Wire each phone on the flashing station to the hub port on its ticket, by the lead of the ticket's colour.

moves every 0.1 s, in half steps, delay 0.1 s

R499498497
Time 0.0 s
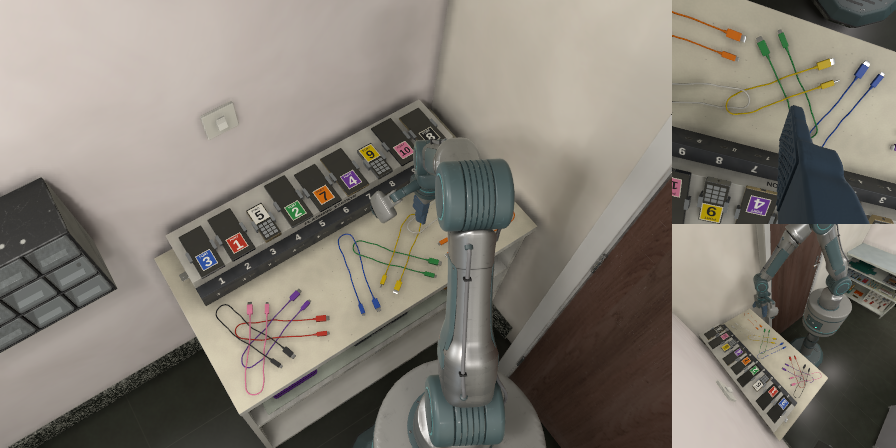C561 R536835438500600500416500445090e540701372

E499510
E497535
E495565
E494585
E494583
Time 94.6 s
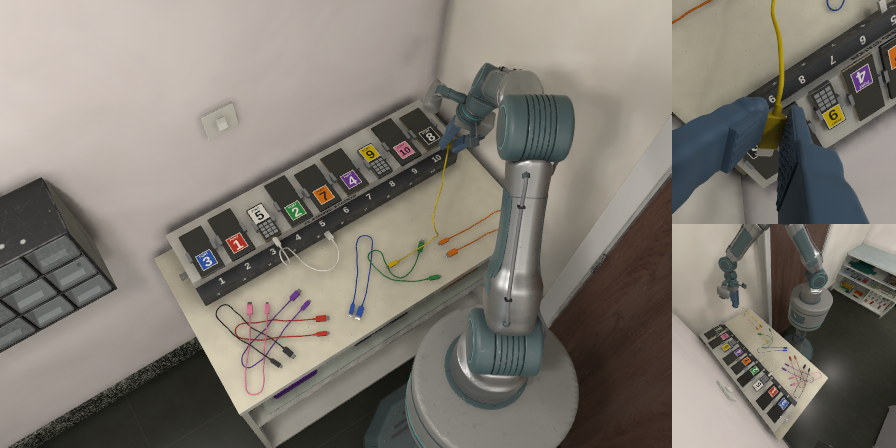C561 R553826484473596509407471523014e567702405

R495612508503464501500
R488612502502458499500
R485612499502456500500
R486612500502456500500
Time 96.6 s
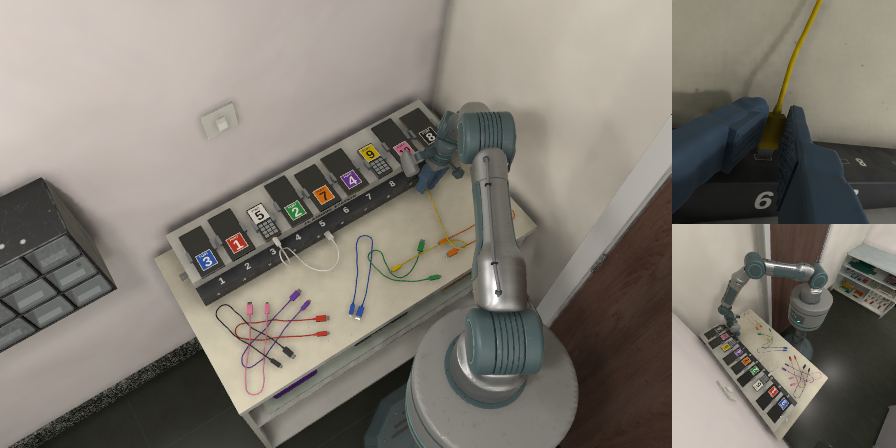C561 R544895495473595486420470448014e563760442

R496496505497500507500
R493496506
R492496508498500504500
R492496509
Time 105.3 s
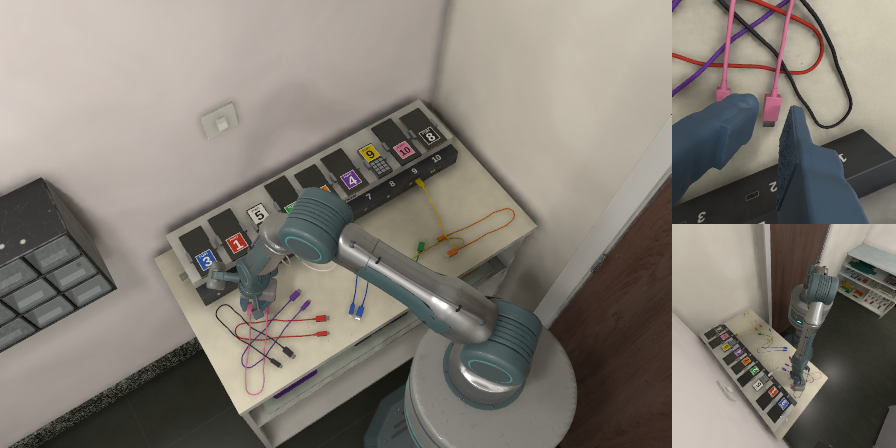C561 R424889402476597501403476503021e479741383

R502510500488482500500
R502518500486478500500
R498522498486480501500
R496534496490486500500
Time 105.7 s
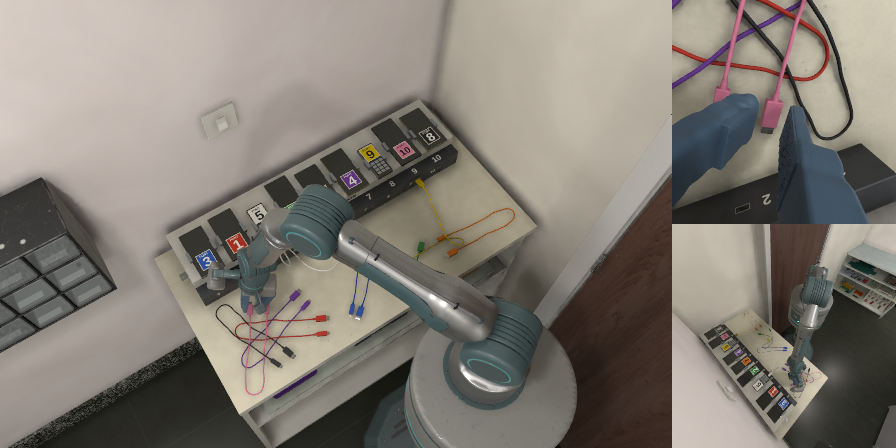C561 R424893402477597491403477493021e480744386

R492538498
R494534498
R498522498
R502512500
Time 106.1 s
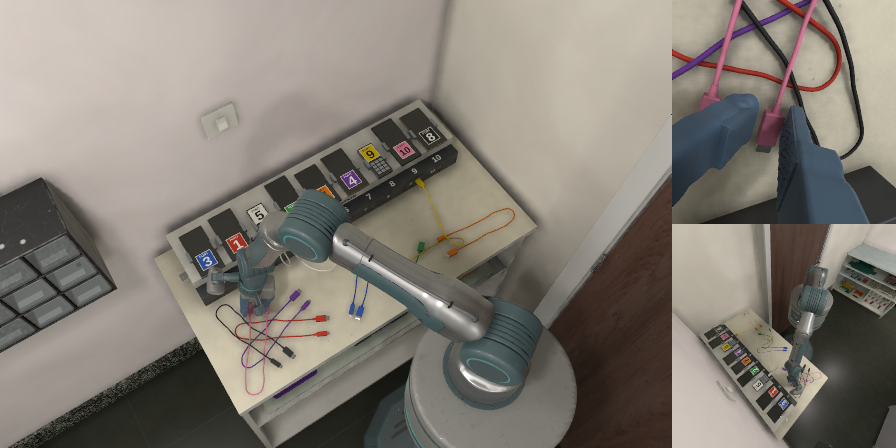C561 R422900402478597487403477490021e478753389

R504506500
hold
hold
R504502500500500500496
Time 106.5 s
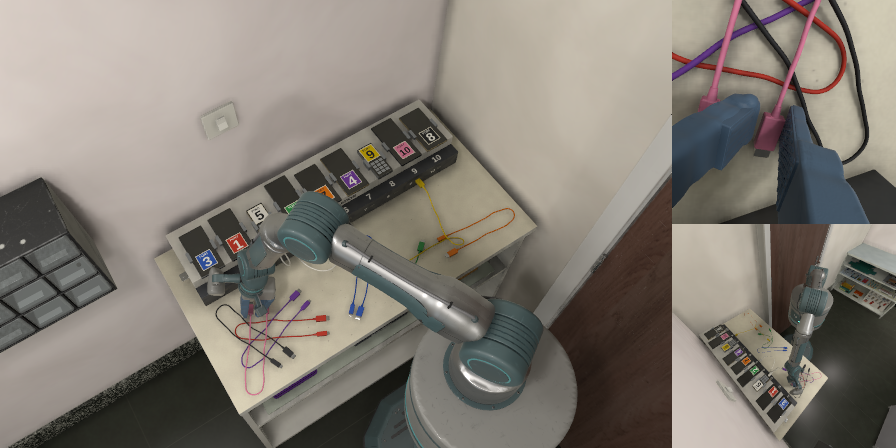C561 R422901402478597487403477490020e477754389

hold
hold
R502502500500500502490
R502502500500500500496
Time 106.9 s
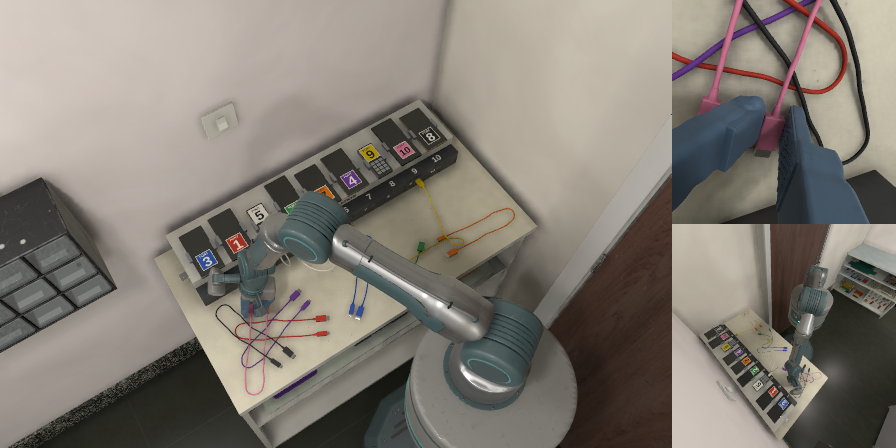C561 R422901402478597487403476490015e477754389

R502504500
R502504500500500500494
hold
hold
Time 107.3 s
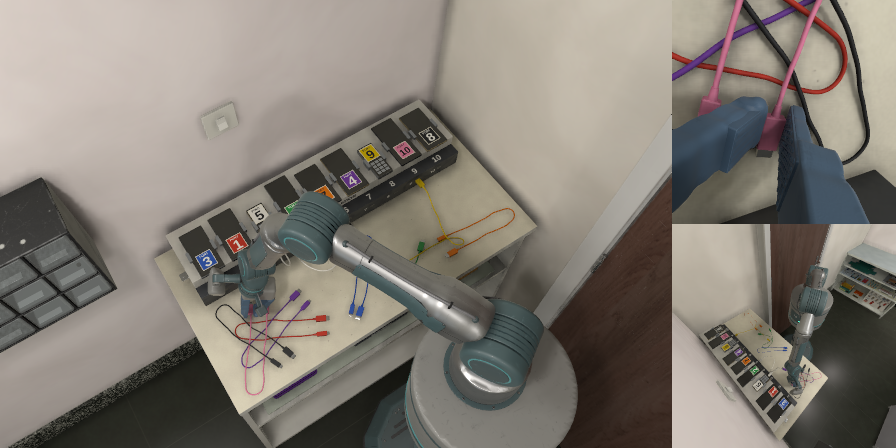C561 R422901402478597487403476490015e477754389

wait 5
R502502500
R502498500
R502490500
R502480500
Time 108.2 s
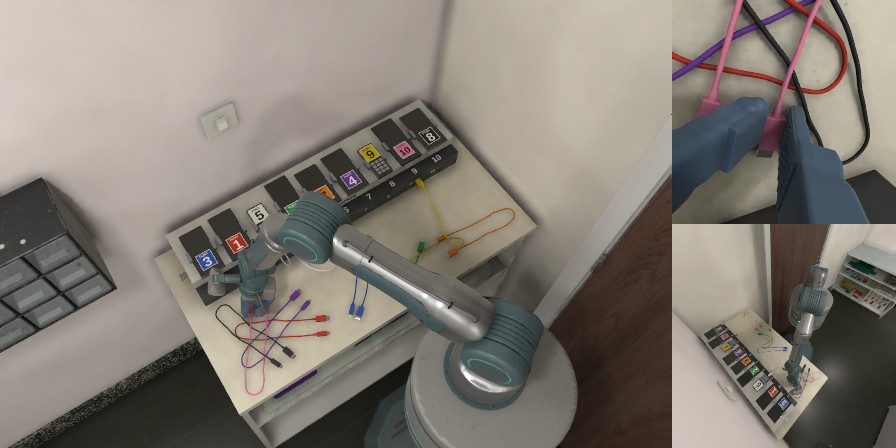C561 R422901402478597487403476490014e477754389

R504470498
R504466498
R504474498
hold
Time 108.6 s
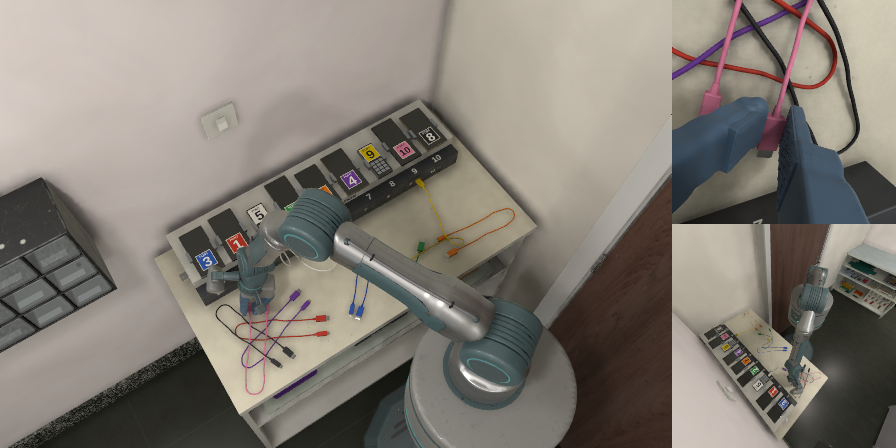C561 R422897402478597487403476490014e478750388

R504496500
R502496500
hold
R502492498
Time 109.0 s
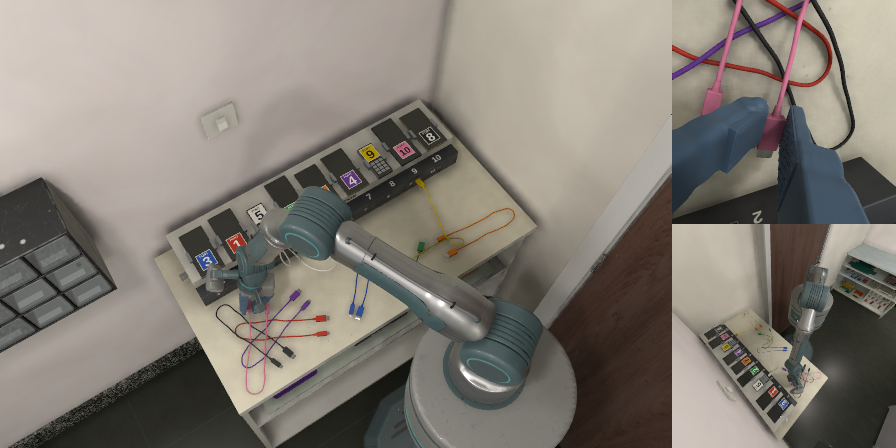C561 R422896402478597487403476490014e479749388

R502486496500498500500
R502476492502492500500
R502466486502486500500
R501456480502482500500
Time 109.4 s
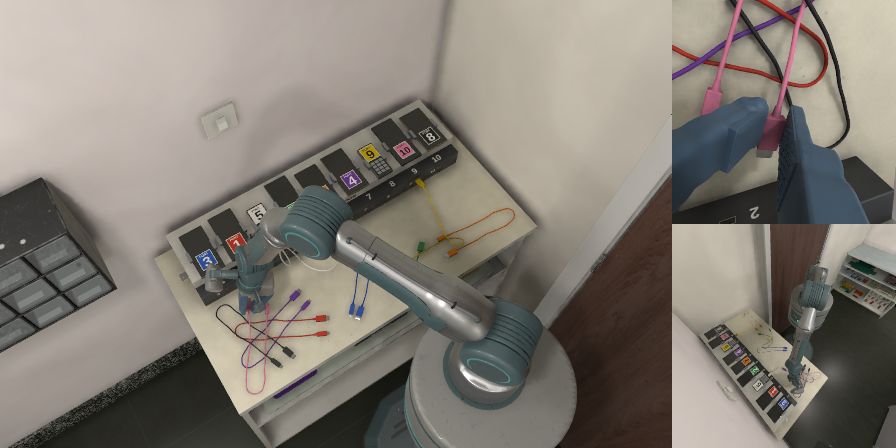C561 R422893402478597487404477488014e479747388

R502450474500480500500
R501442472500476500500
R500436472502474498500
R501426465502468498500
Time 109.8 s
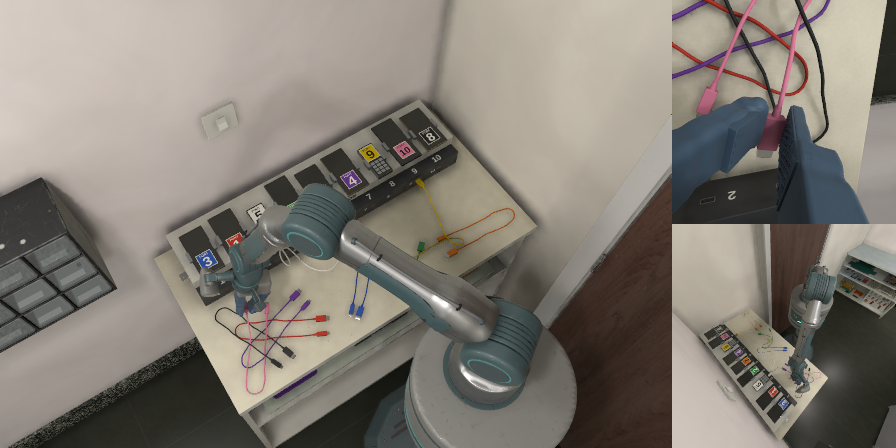C561 R422884397480597485406476474014e481739384

R499414461502464499500
R501404458502458501500
R502398456502456501500
R501394456503454499500
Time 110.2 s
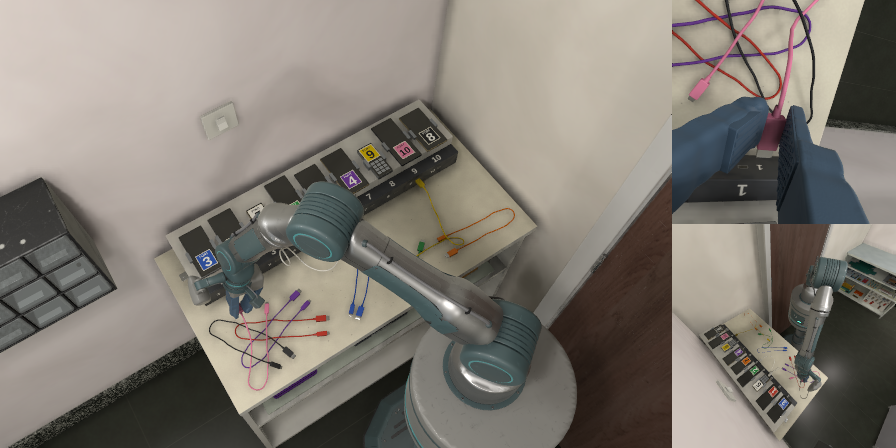C561 R421867389484597483416478450014e485727377

R504390458503454499500
R503390461501454498500
R506390465502454501500
R506390466501454501500
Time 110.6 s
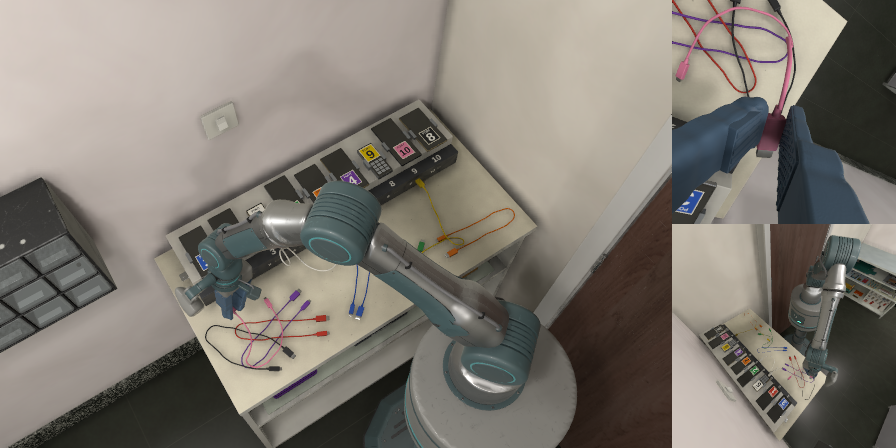C561 R421845381490598481437479425014e492715369

R505388469501454502500
R508386473503454500500
R509386476503452501500
R509386478501452502500
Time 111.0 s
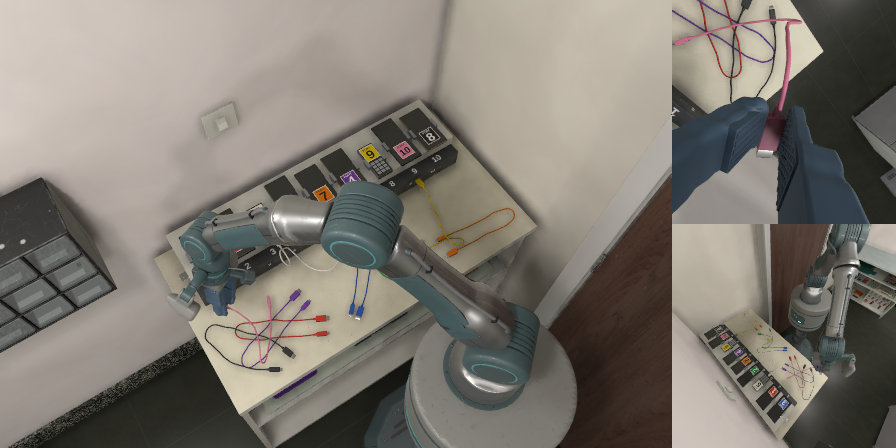C561 R422823375496598480465480408014e500705363

R509386479500454500500
R509386481501454502500
R511386482500454502500
R512390483500456502500
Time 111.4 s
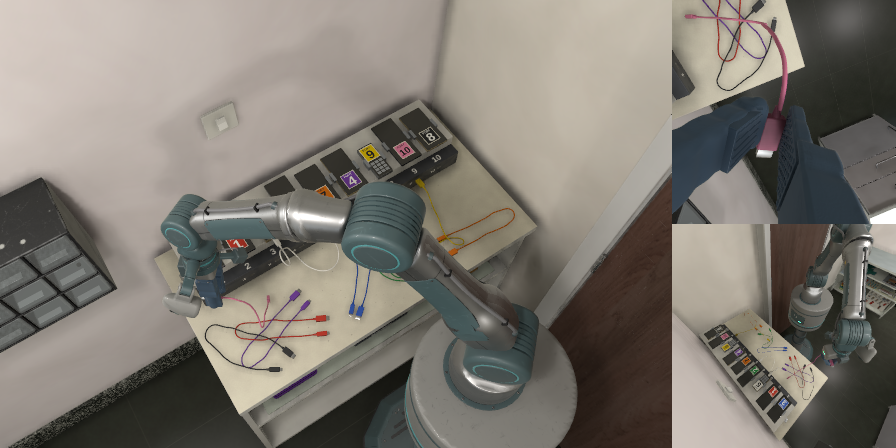C561 R423799371501598481498481402014e508698358

R512394484500458502500
R509404485500462502500
R508416487502466500500
R507428487502472500500
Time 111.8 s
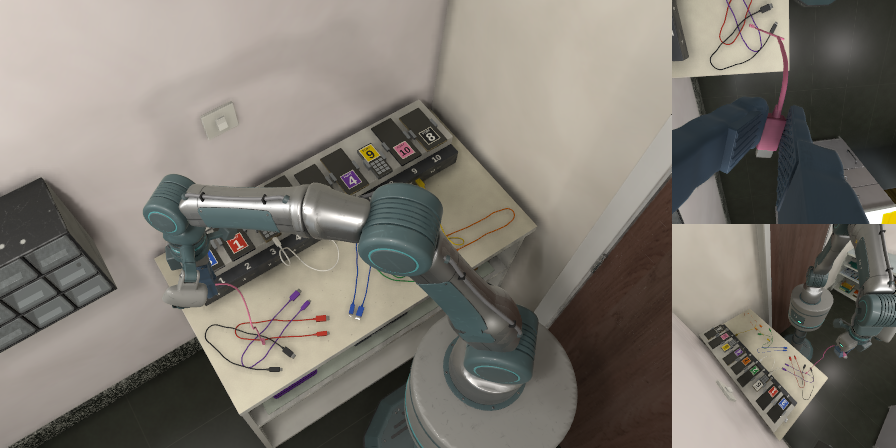C561 R424778367504598482528482406014e513695355

R508436488499476502500
R509442490499478502500
R507448492499480502500
R505460493500484500500
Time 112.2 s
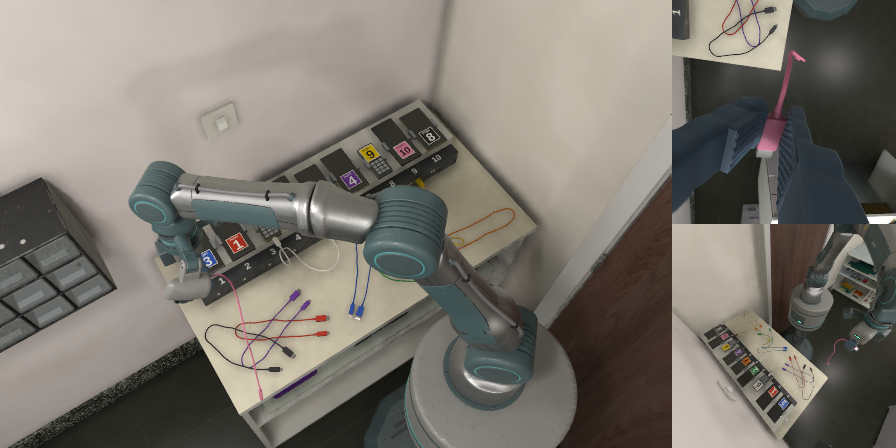C561 R425764365506598484545483413014e514694354

R504474495500490500500
R505486498500494500500
hold
hold
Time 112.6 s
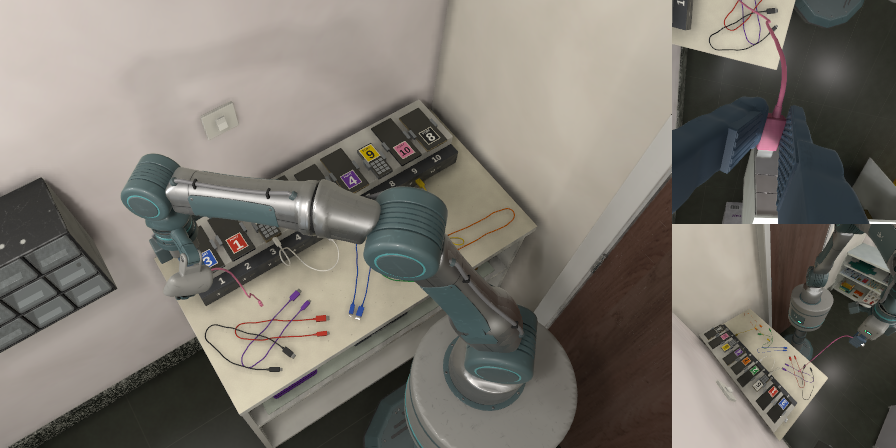C561 R425759364508598484553483417014e514694353

R503496499
hold
hold
hold
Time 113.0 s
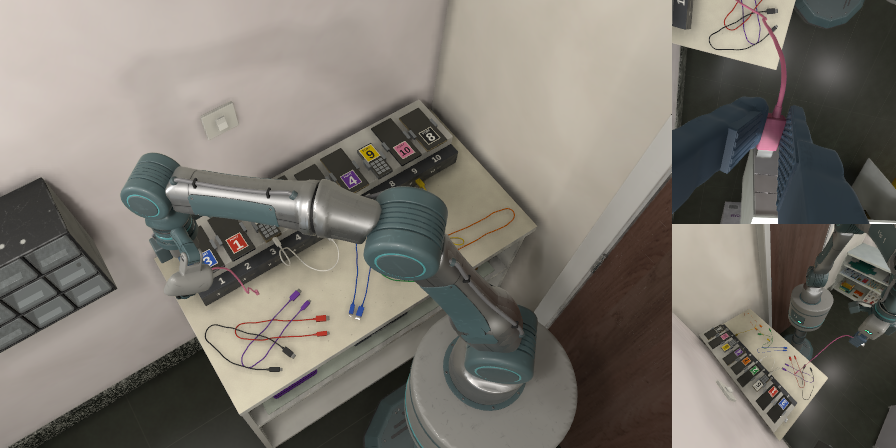C561 R425758364508598484553483417014e514694354

hold
hold
hold
hold
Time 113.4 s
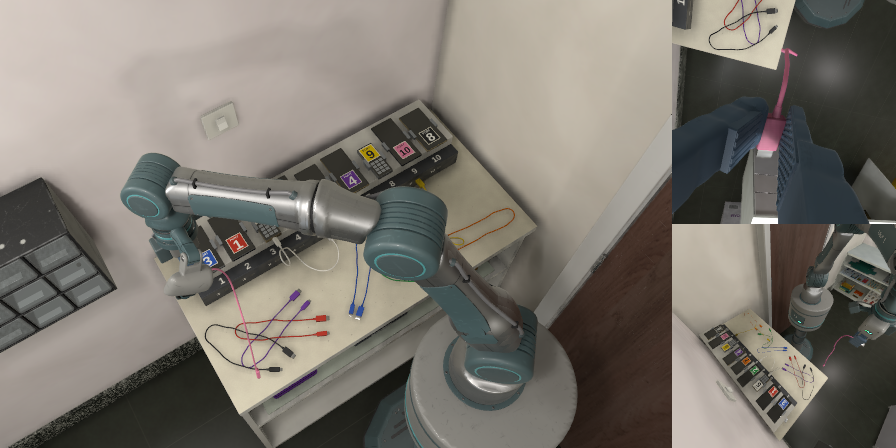C561 R425758364508598484553483417014e514694353

hold
hold
hold
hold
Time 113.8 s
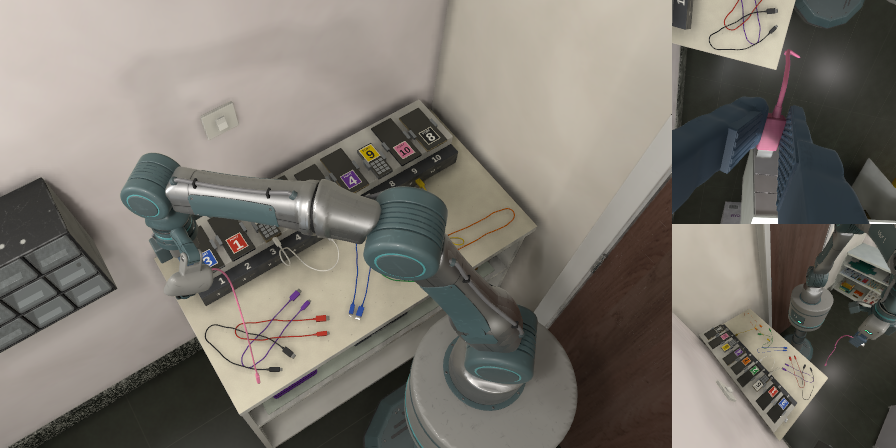C561 R425758364508598484553483417014e514694354

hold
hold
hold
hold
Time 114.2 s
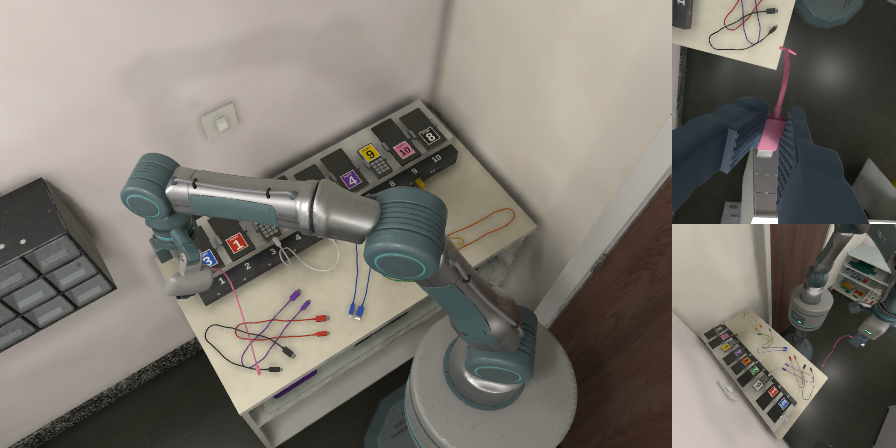C561 R425758364508598484553483417014e514694354

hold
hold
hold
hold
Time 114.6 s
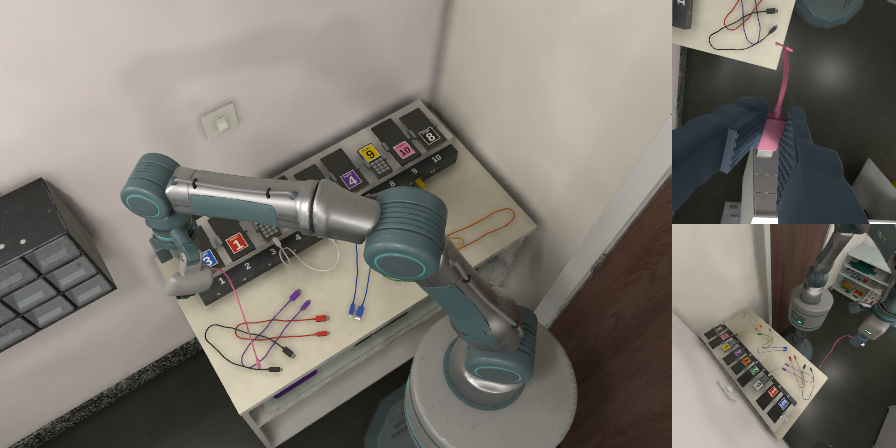C561 R425758364508598484553483417014e514694354

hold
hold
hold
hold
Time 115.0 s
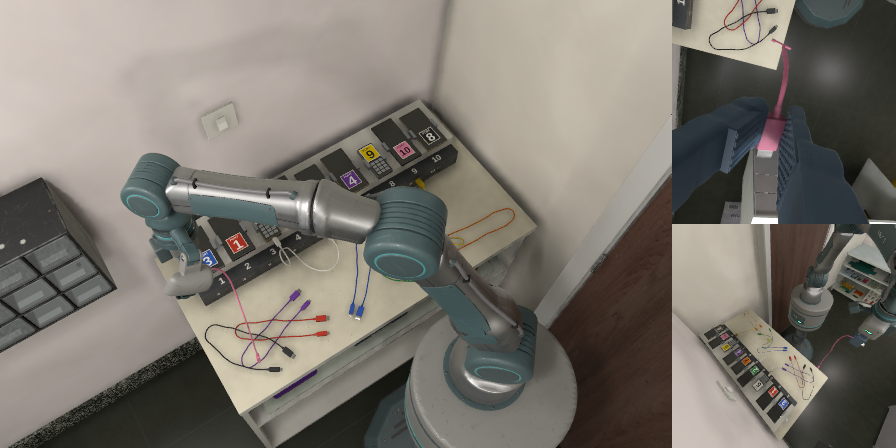C561 R425758364508598484553483417014e514694354

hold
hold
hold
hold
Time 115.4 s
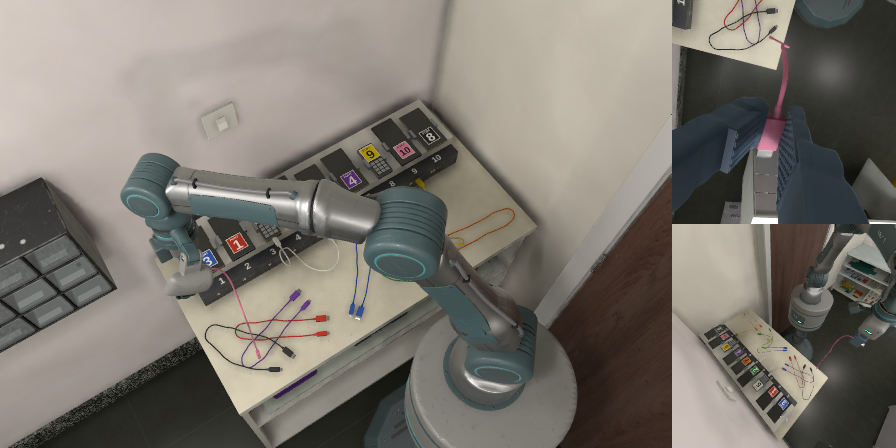C561 R425758364508598484553483417014e514694354

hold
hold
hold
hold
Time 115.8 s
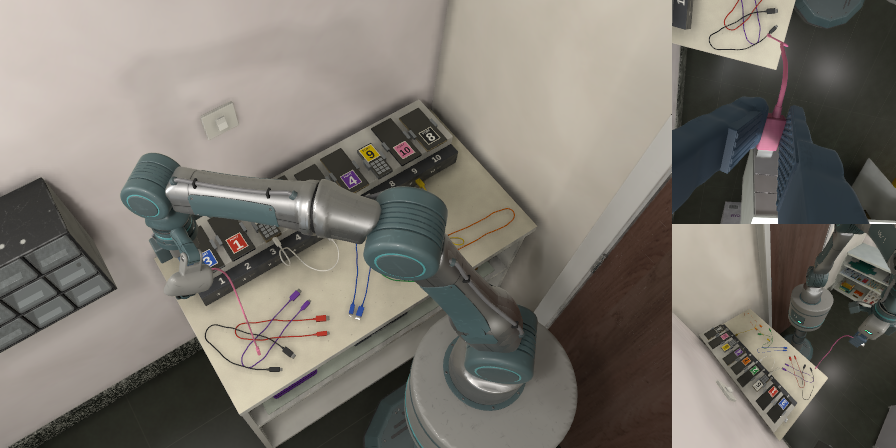C561 R425758364508598484553483417014e514694354

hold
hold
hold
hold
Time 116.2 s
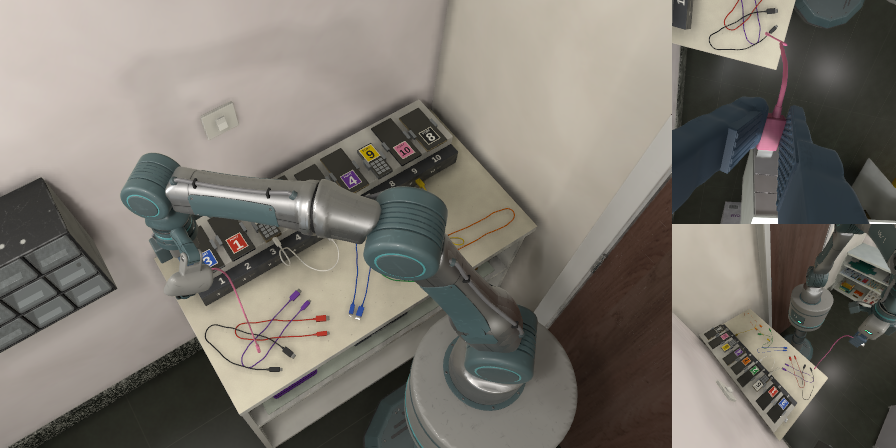C561 R425758364508598484553483417014e514694354

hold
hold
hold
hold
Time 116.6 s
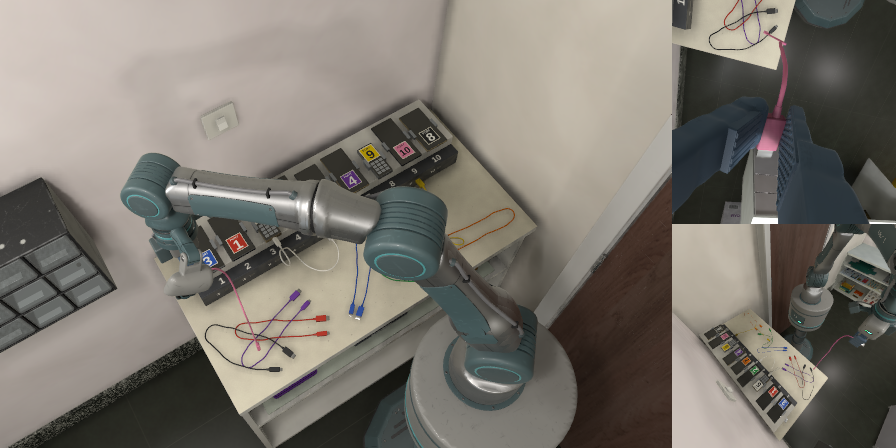C561 R425758364508598484553483417014e514694354

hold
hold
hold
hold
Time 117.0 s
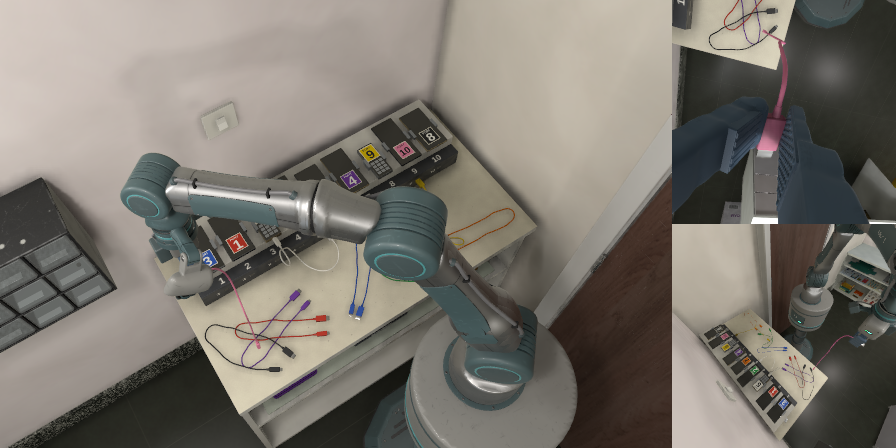C561 R425758364508598484553483417014e514694354

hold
R509498505
R517498511500502500500
R526498520499504502500
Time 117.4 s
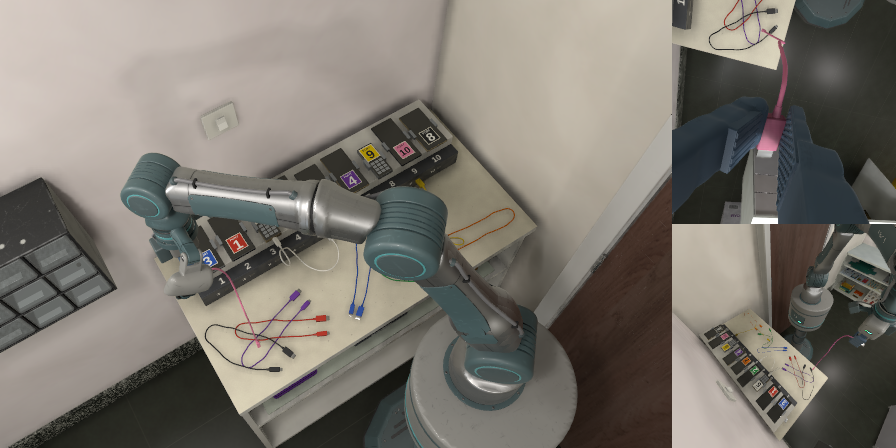C561 R426759365508598484553483417014e514694354

R534498527499506502500
R539498533499506502500
R541498538502506501500
R548500543502506501500
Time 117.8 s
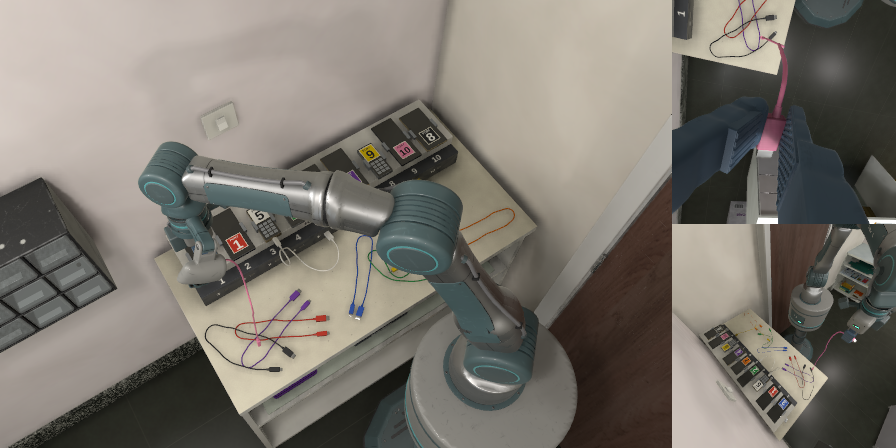C561 R431759370506598483550482415014e520691355

R554500550501508503500
R563500560499510502500
R571498566499510502500
R578502573501512503500
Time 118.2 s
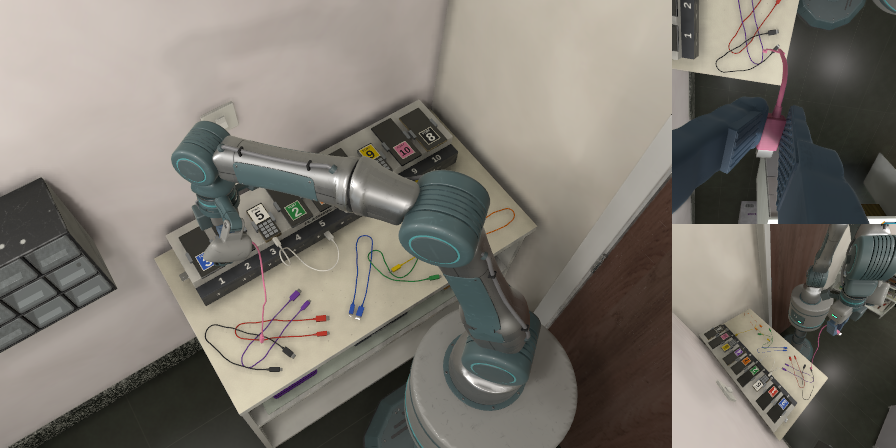C561 R441759380503598483545483413014e528688356

R579502578501514503500
R579506580501514503500
R575508584501512503500
R572512585501512503500
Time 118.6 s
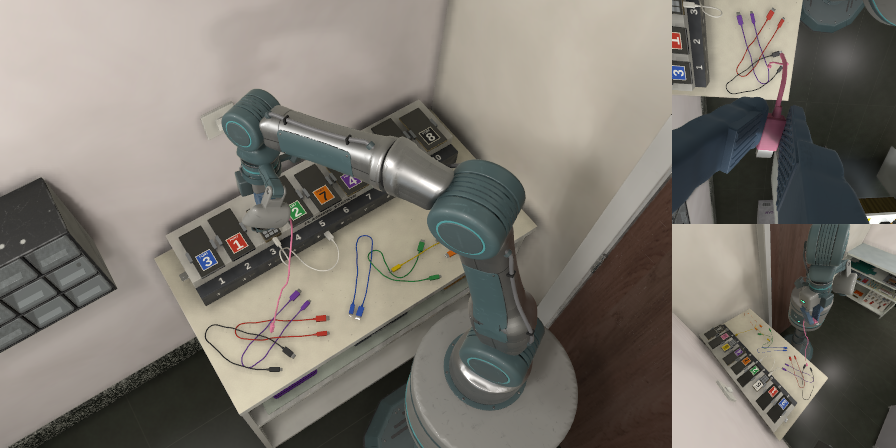C561 R457760397499598482538484409014e538685358

R569512587501514502500
R566516588501514502500
R565518590501514502500
R562524591502512502500
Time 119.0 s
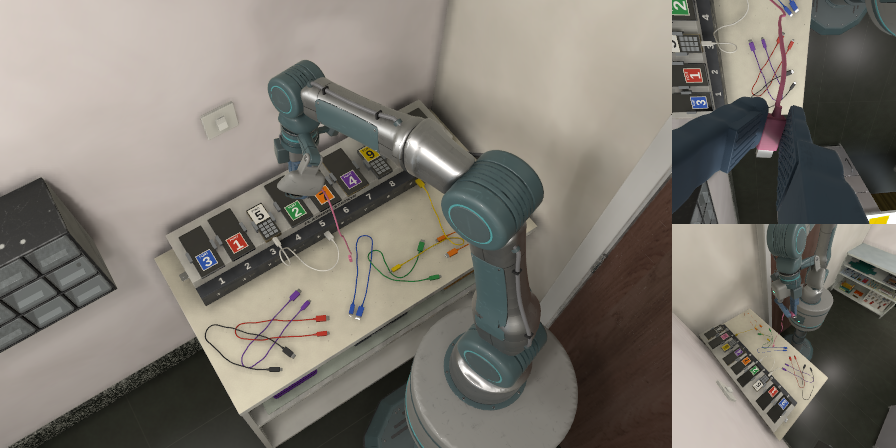C561 R471763415495598482529484406014e543684362

R560526591502512502500
R561532587502514502500
R561538582501514504500
R564542576504514504500
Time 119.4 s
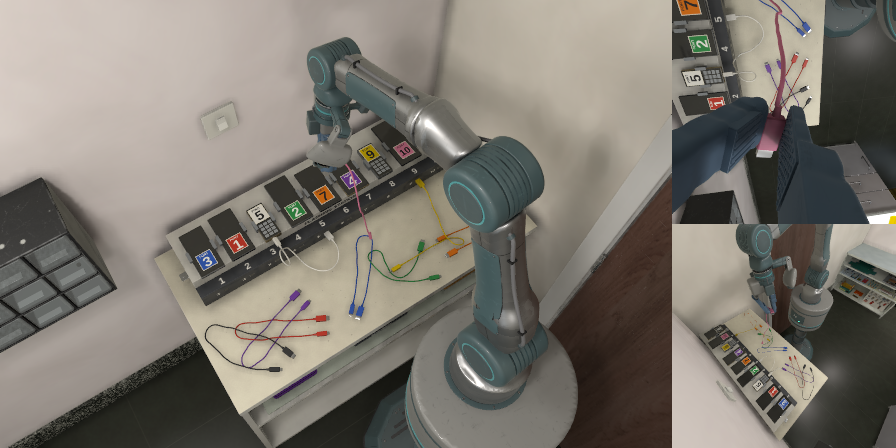C561 R483769434491598482520485403014e544686369

R566544568504514502500
R568546563502514502500
R569550557502514502500
R575554552502514502500
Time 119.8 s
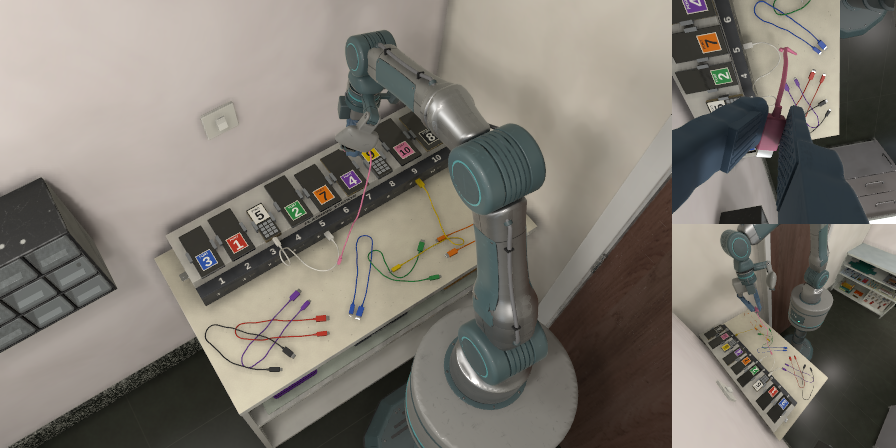C561 R497779449486598484511486402014e547688376

R580554544502514502500
R585556536502512504500
R588558529502512504500
R588558524502514502500
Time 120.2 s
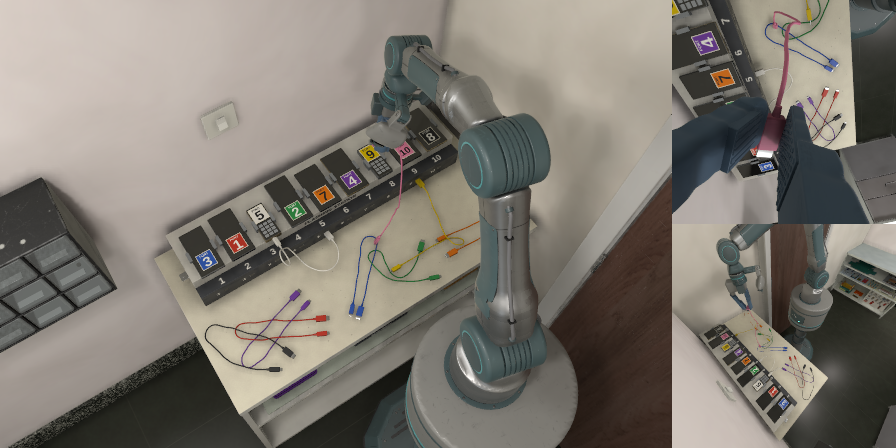C561 R513791459482597486502486401014e551690383

R584554520504514502500
R579552517502512502500
R577552515502510502500
R576552518502510500500
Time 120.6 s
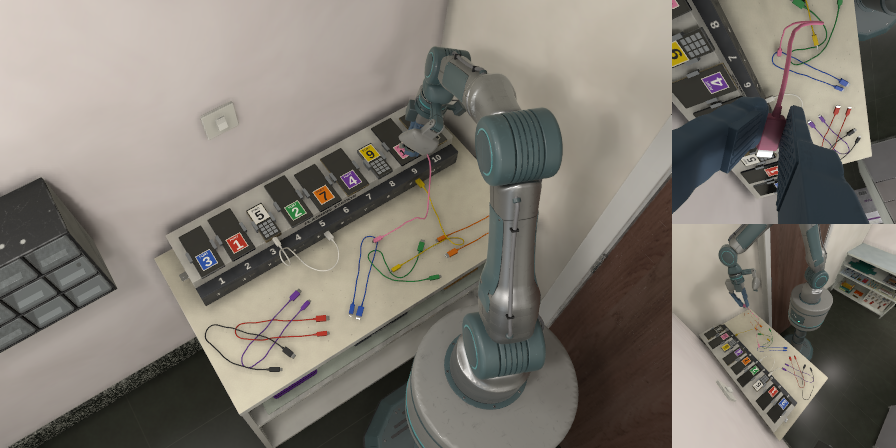C561 R530803463478597489493487401014e557692388

R574552517502512500500
R573554518500514500500
R575560523500516500500
R570570532500520500500
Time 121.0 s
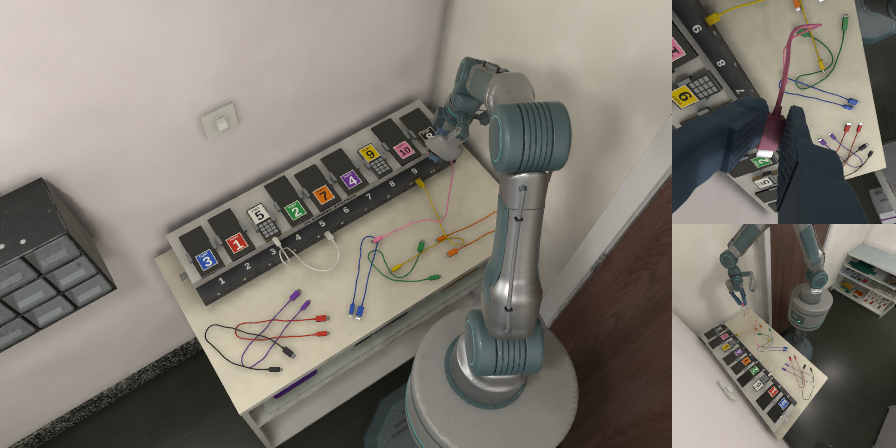C561 R546814468477597491485487402014e563695395

R559578539497524497500
R545586546494528496500
R532590550492532495500
R524592553489534494500
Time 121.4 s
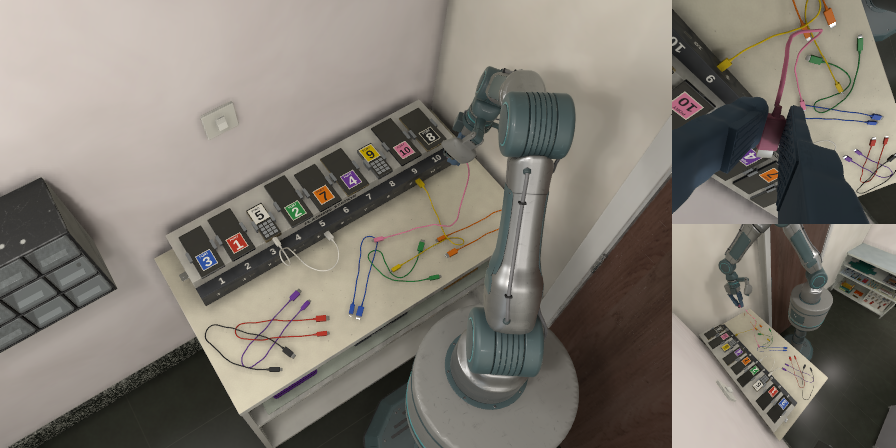C561 R559831476476597492469485406014e569705408

R518592554488534495500
R516592554490534495500
R514592552489534496500
R512592548490532498500
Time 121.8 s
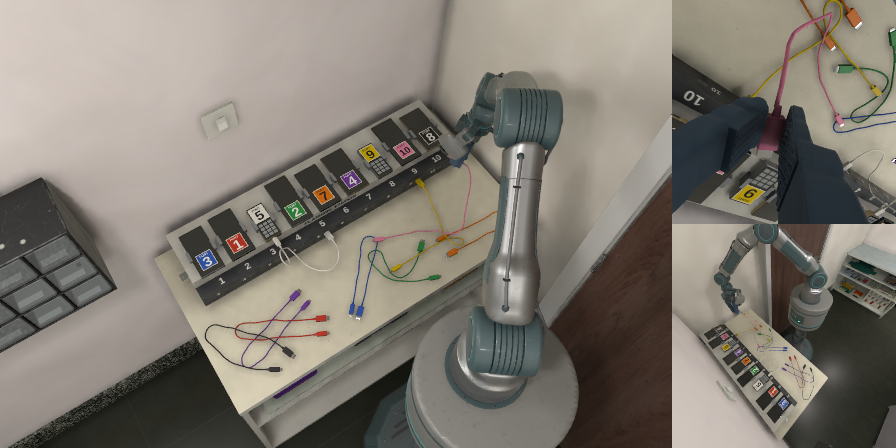C561 R563851487477597488447478418014e572722424

R509592544490530498500
R505592537492526500500
R501590531493524499500
R496590522494520501500
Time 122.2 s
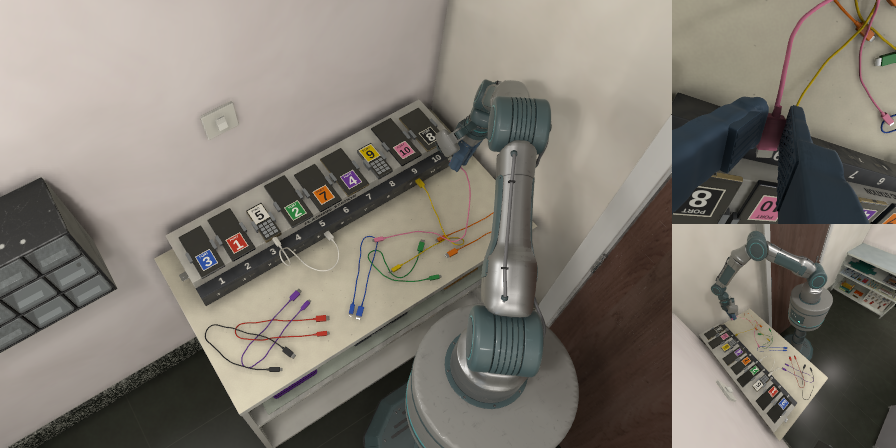C561 R566870497475596485431472433014e574743436

R493588514496518499500
R491582511496516500500
R488570514497512501500
R485542517499508502500
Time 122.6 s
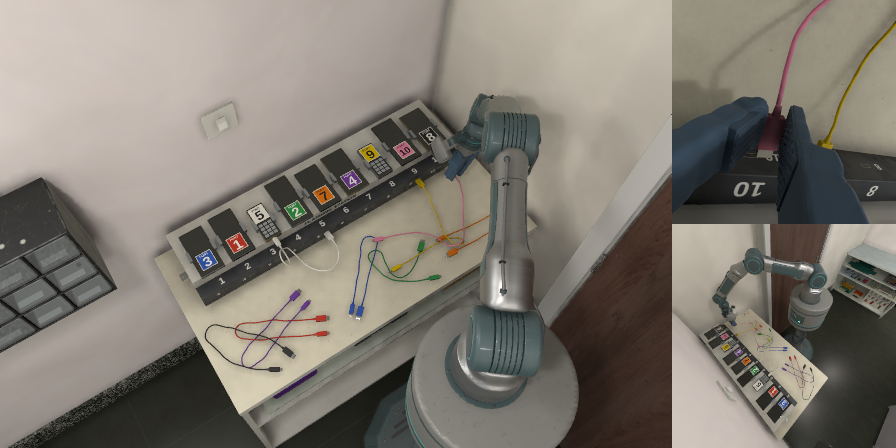C561 R565889501473595484423469445014e575762442

R484516519
R490498513
hold
hold
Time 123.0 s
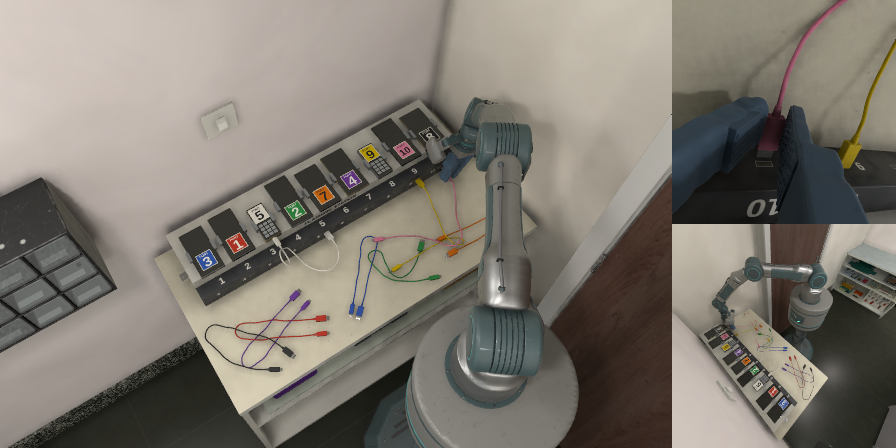C561 R562896505472595484421468448014e573770443

hold
hold
hold
R495496496
hold
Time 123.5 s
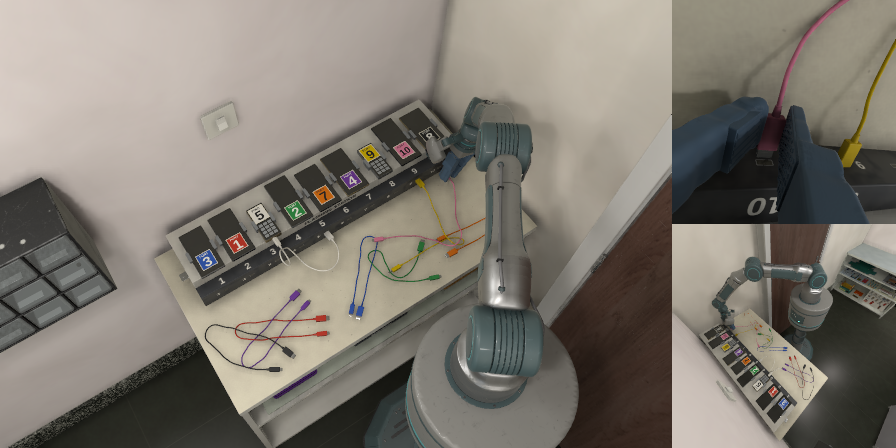C561 R562895505472595484421468448014e574770443

hold
hold
R498496499501500498500
R495498502502502496500
R494498504
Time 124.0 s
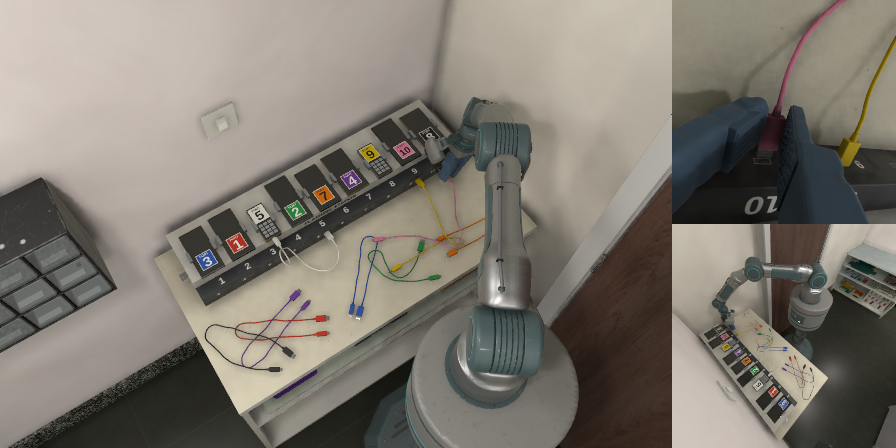C561 R562895505472595484421468448014e573770443

R494496504500502500500
R496496505499500502500
R496498505
R493498506
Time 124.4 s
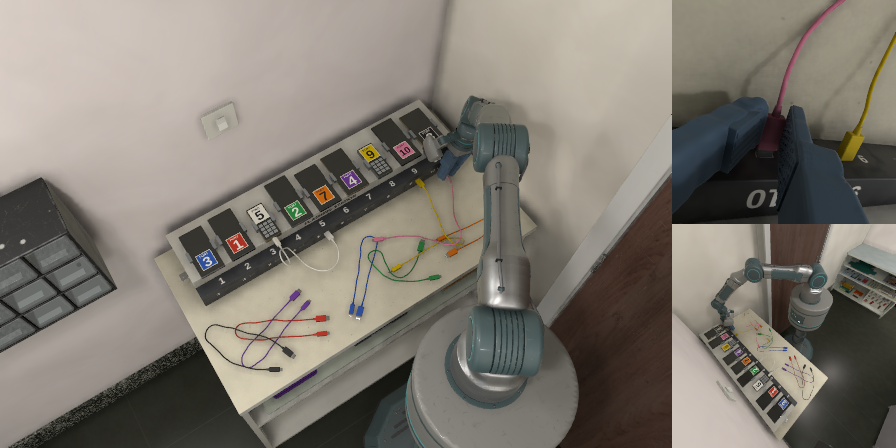C561 R561895506473595484420468448014e572771443

R491498509
R490498513499500502500
R489498515
R487498518502500501500
